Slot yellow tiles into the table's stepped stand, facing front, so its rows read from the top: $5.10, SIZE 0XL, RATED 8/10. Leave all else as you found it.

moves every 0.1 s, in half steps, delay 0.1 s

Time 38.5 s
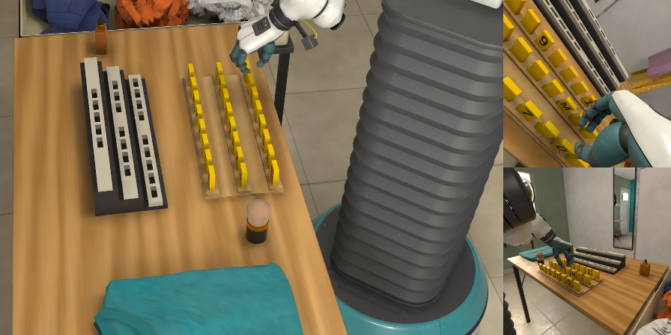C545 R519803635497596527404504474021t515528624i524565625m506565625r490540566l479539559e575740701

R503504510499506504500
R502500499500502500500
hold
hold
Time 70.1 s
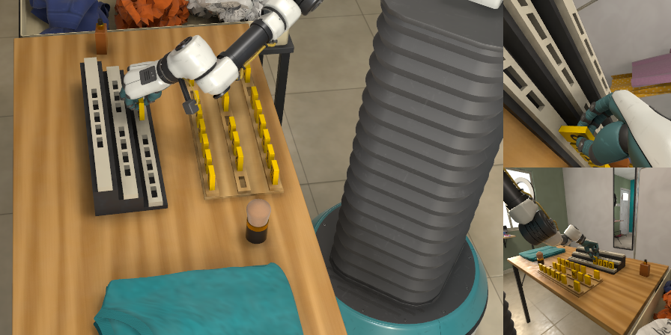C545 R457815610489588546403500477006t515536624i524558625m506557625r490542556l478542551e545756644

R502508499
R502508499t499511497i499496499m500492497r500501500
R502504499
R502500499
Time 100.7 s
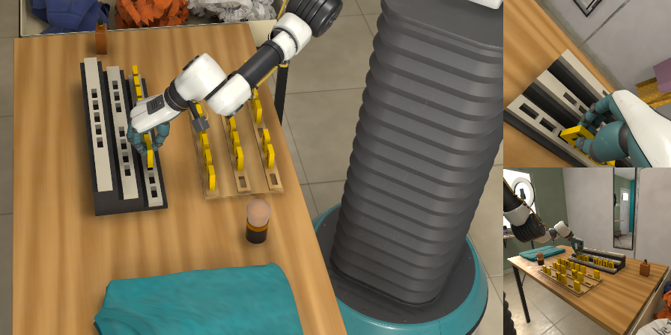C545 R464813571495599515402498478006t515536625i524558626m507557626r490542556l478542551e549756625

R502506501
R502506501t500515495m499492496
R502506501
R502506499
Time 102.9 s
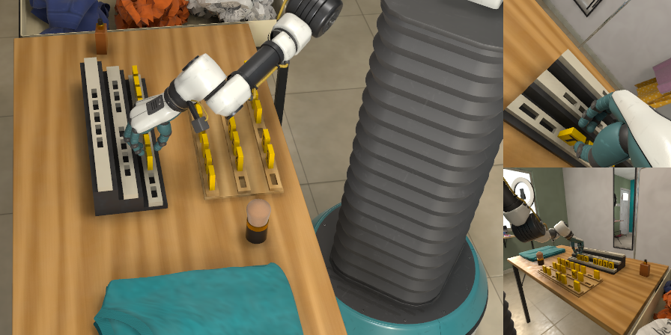C545 R465812571495599516403499477020t515529624i524564626m506565625r490540564l478540557e549756625

R536490511504440501500l500500501
R550494518505412503500
R559496522505396503500
R564496523505390505500l501499501
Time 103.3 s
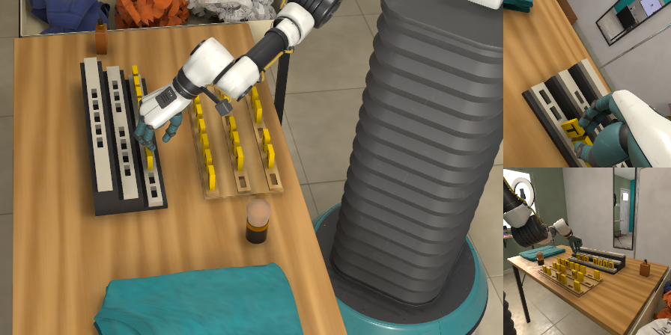C545 R471809573487598515420499441021t515529624i524565626m506565625r490540566l478540559e551759640

R561496519503392505500
R556496518502398506500
R552496518501404504500
R550496518499406504500
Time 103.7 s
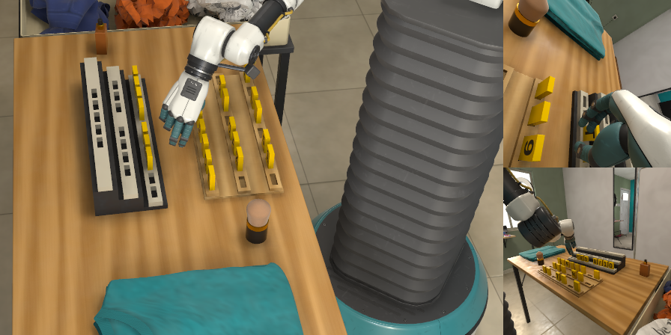C545 R483809578475597504483499401021t515529624i524565626m506565625r490540566l479539560e546753661

R551496520499406504500
R551496520499404504500
R551498520499402502500
R550496518497400503500
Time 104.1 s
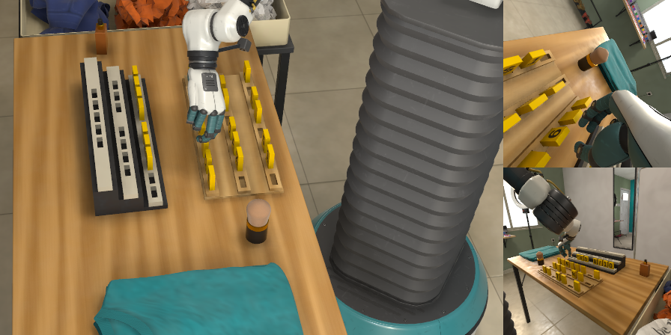C545 R493809582474596486549501413021t515529624i524565626m506565625r490540566l479539560e537744670

R553496521495390503500
R555498523494384502500
R553506519494392500500
R543510514496410499500
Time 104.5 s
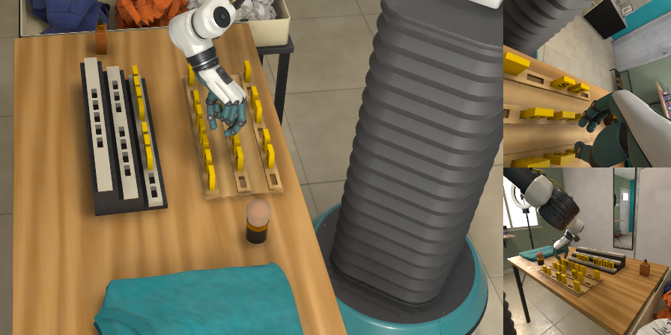C545 R504809586490594468596501471021t515529624i524565626m506565625r490540566l479539560e534744664

R529510509498442499500
R516508504500470500500
hold
R502500499502498499500
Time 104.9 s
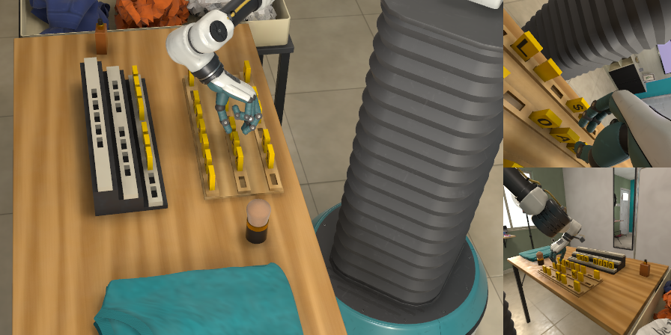C545 R511811588506593464599501517021t515529624i524565626m506565625r490540566l479539560e537749654

hold
R502496499
R502500499
R500510500
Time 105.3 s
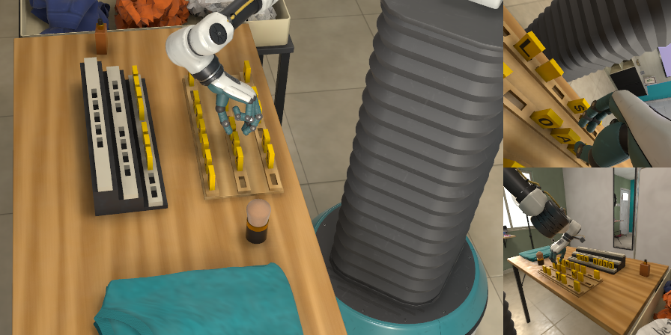C545 R511812588506593465598500518021t515529624i524565626m506565625r490540566l479539560e537749653

R500520500t500504500i500494500m500495500
R501526498
R502526499t500504500i500494500m500495500
R502518499t500504500i500494499m500495500
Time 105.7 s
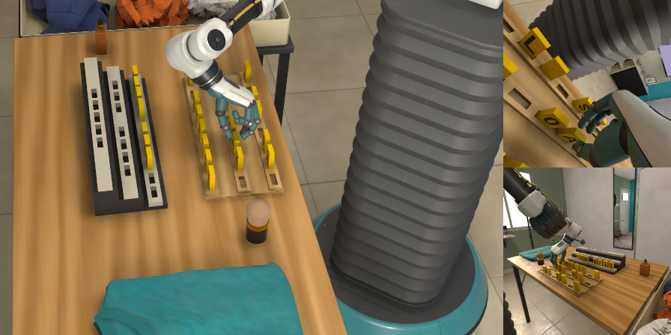C545 R511816588506593465598500518014t515532624i524560626m506561625r490540566l479539560e538750651

R502508499i500494499m500495500
Rt500501500i500494500m500495500
Rt500502500i499499500m500499500
Rt501508498i499498499m500499499r500500499l500500499
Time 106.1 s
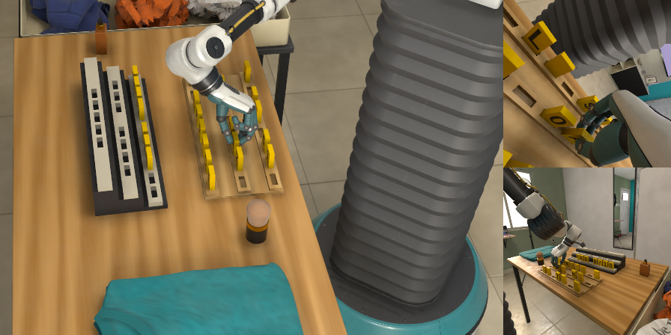C545 R511819588506593465598500518008t515533625i524556626m506557626r490540566l479539560e539751649

Rt501513496i498496498m500497498r500500497l500500497
Rt501514495i499494497m500495497l501500497
Rt501514496i499492497m499493497r500500497
R502490499t501513496r500500497l501501497
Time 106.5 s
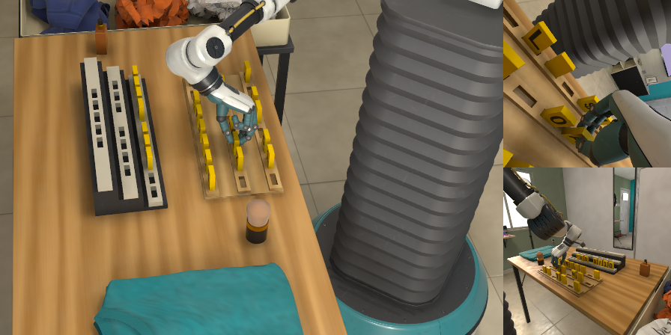C545 R511819588506593465598500518007t515535624i524556626m507557625r490540564l479539557e539751649

R502480499
R499456498500504500500r500500497
R497430497500510500500i498492497r500500497l500500498
R485414491500534500500
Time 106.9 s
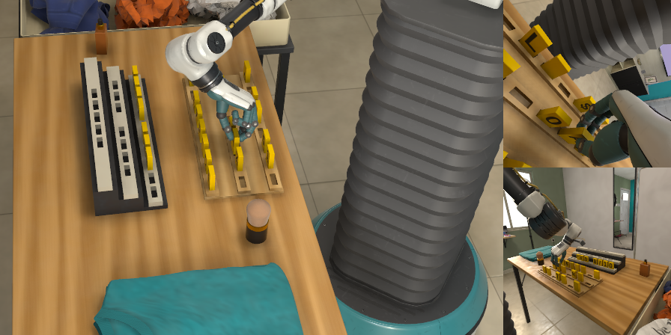C545 R511815588506593465599500517006t515535624i524556626m506556625r490540561l479540555e538750651

R475416484500562500500r500501497l500500498
R464438474500588500500
R456466466498606501500
R454488464498608501500t502513496r499501499l500501499
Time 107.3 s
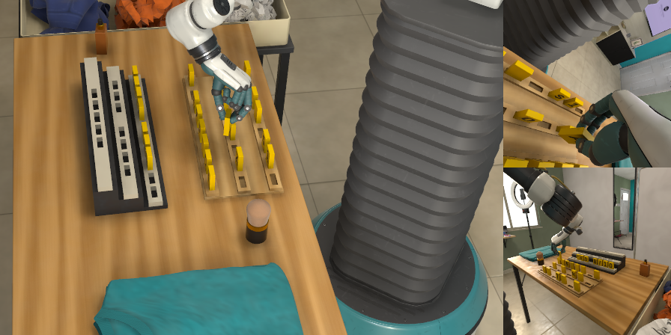C545 R506800585494594465599501486006t515535624i524556625m506556625r490541558l479540552e530739666

R456498464498604501500
R458500465496596501500
R458502465497592503500r500502499l500501499
R459502467499588502500
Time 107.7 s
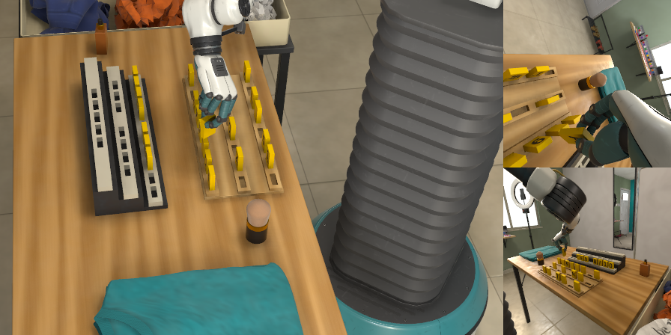C545 R495798578471594481557501418006t515535624i524556625m506556625r490542556l478541551e533739673

R459504467501588502500
R457504468501592502500
R454504466501594502500
R450504465502600501500
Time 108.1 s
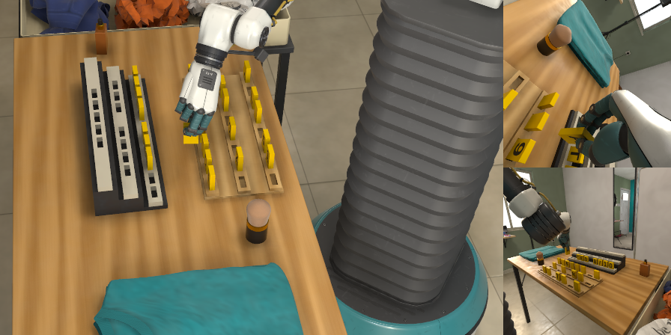C545 R487799573465594499505501400006t515535624i524556625m506556625r490543556l478542551e547754660

R447506464502604501500
R449506462503604503500
R451504463503598503500
R457500468502588501500
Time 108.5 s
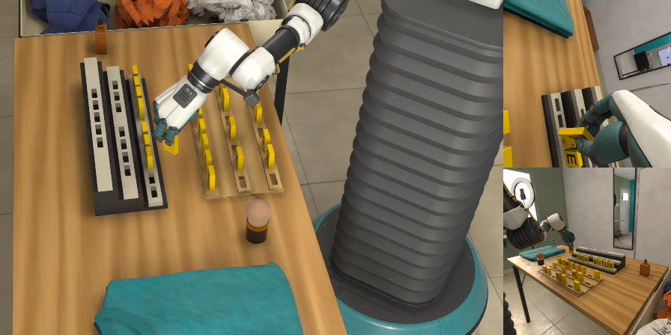C545 R475801566476594525431502427006t515535624i524556625m506556625r490543556l478542551e554760632

R463500477502576501500
R475506482502556501500
R487514489502532501500
R497528497501516502500
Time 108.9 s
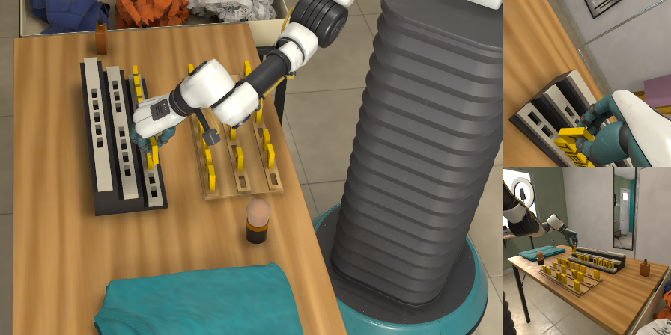C545 R467802561492593535404502474006t515535624i524556625m506556625r490543556l478542551e550751609

R502542499
R504542501500500500500
R502526499
R502510499
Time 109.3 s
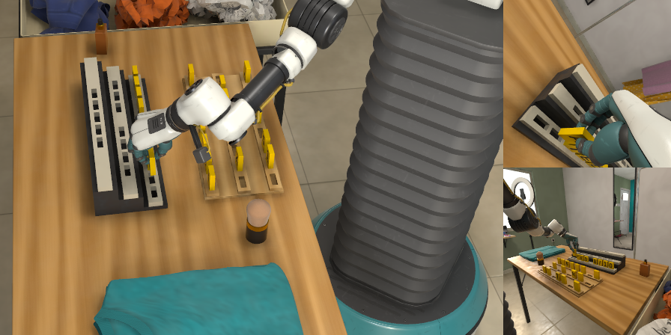C545 R467810561495593536402502480006t515535624i524556625m506556625r490543556l478542551e549748604

hold
hold
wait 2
R502498501
R502502501501502502500
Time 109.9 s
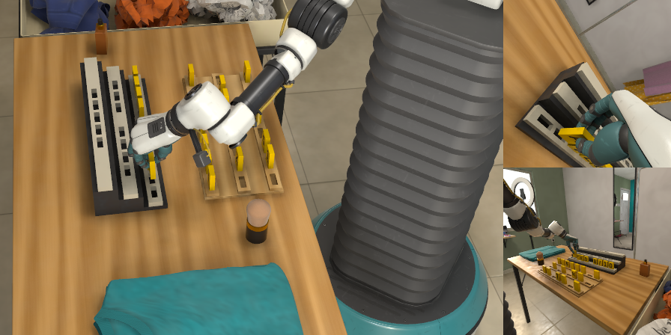C545 R466812560494593536402502480006t515535624i524556625m506556625r490543556l478542551e549748604

R502506501501502504500
R504508499499502504500
R502506501
R502502499
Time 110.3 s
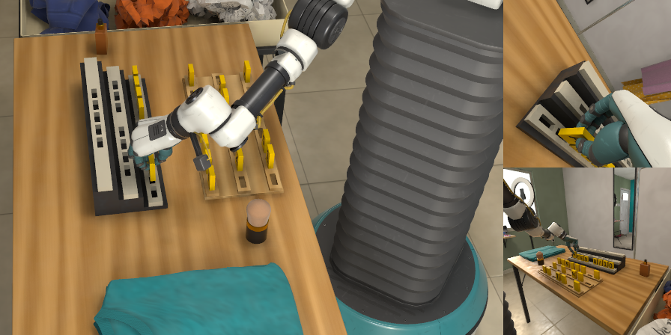C545 R466813561493593536402501481006t515535624i524556625m506556625r490543556l478542551e549748603

R502504501
R502506501
R502506501
R502506499
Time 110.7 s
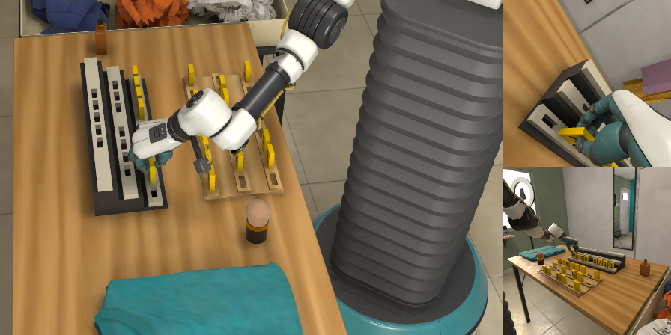C545 R466815561493593536402500481006t515535624i524556625m506556625r490543556l478542551e549747602

R502506501
R502504501
hold
hold
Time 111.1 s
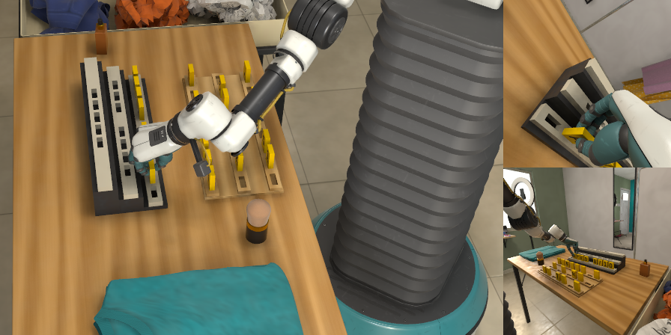C545 R466817561493593536402500481006t515535624i524556625m506556625r490543556l478542551e549746601

hold
R502498501t501508498i498495498m500496498
Rt500501500i500499500m500499500
Rt500498500i500502500m500502500
Rt500497500i501504500m500504500
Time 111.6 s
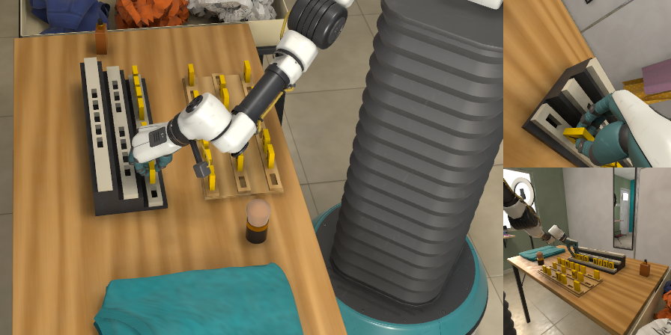C545 R466818560493593536402500481007t515534625i524556626m506556625r490543556l478542551e549746601

Rt500496500i500505500m500505500
R502494501
R502486501t500499500i500504500m500503500r500498504l500498504
R502476501t500499500i500504500m500504500l500499503
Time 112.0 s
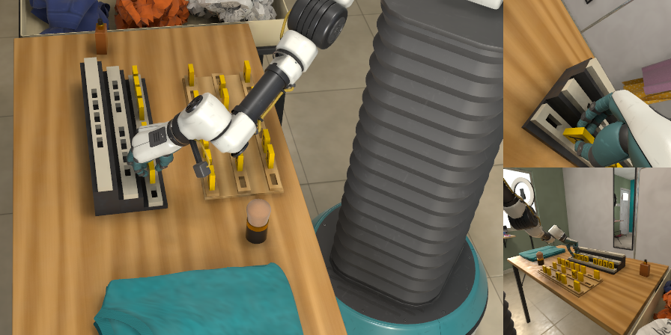C545 R466818560493593536402500481016t515530625i524561626m506561626r490543556l478542551e549746601

R505456503500496500500m500503500r500498507l501498506
R508440506500490500500i499502500r500500504l501499503
R512438513500472500500r500500504l500500502
R518452520502454499500r500500502l500500502
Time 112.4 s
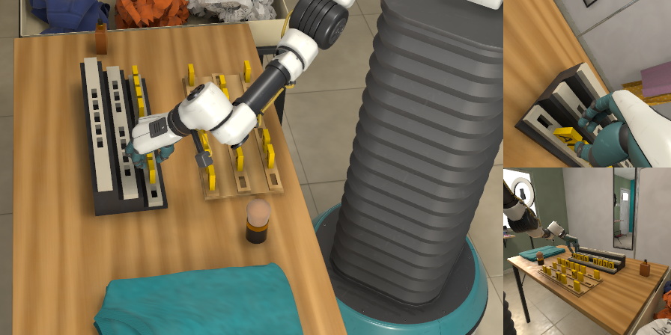C545 R466812561492593535402500479020t515529625i524565626m506565626r490541561l478540555e550750606

R526472530502432499500r500500502
R530490536500418500500r500500502
R533500541500406500500l500500502
R534502543498402501500r500499501
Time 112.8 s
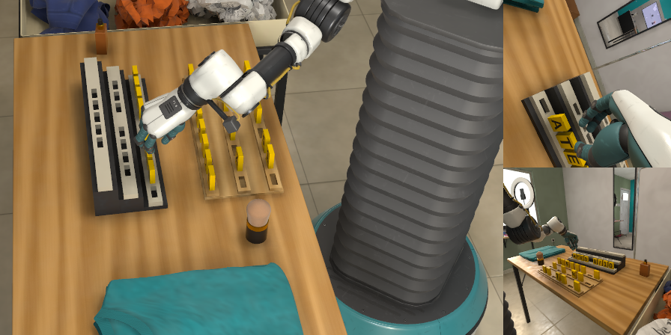C545 R470804565480593531417500445021t515529625i523565626m506565626r490541564l478539558e554759627

R531500541498404501500l501500501
R528500538499412498500
R526502535499418498500
R523502533499422498500
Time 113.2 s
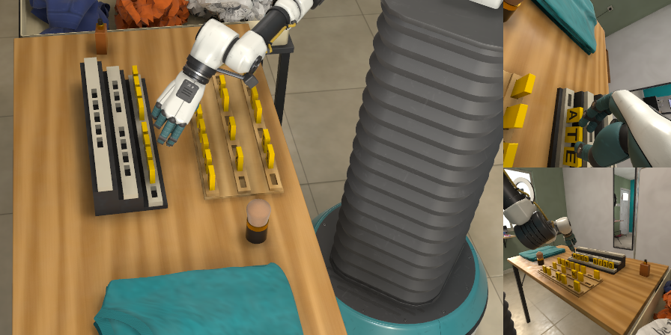C545 R476805574464593509478500403021t515529625i523565626m506565626r490540566l479539559e548756655

R521502534499424498500
R521502534499424498500
R519502534499422498500
R517502535499422498500
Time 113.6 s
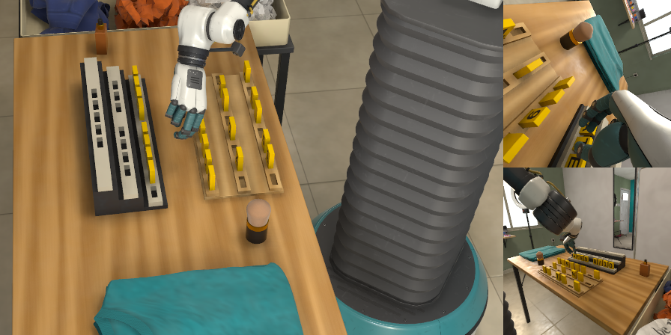C545 R481806581465593489533501406021t515529625i523565626m506565626r490540566l479539559e537744669

R518500537501416498500
R520500538501410498500
R522500538499404498500
R525502541501398498500
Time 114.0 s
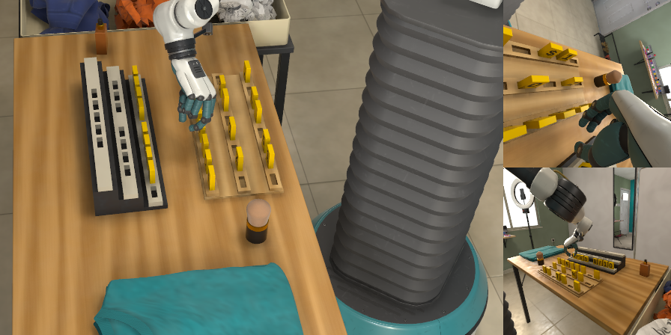C545 R486807588478593471581501441021t515529625i523565626m506565626r490540566l479539559e529737667

R525504541502396499500
R521510532501418498500
R514514521503446497500
R509512510504472499500
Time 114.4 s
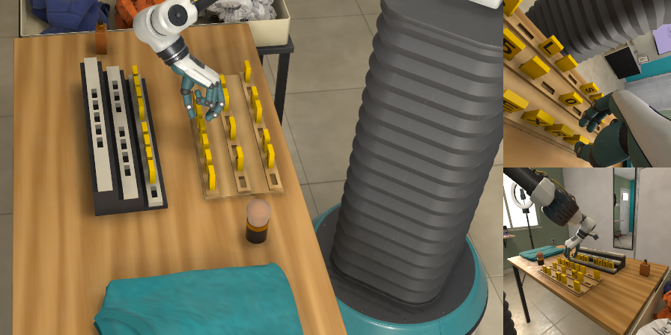C545 R491808595499593463600501500021t515529625i523565626m506565626r490540566l479539559e528741653

R505508503
R502504501
hold
hold
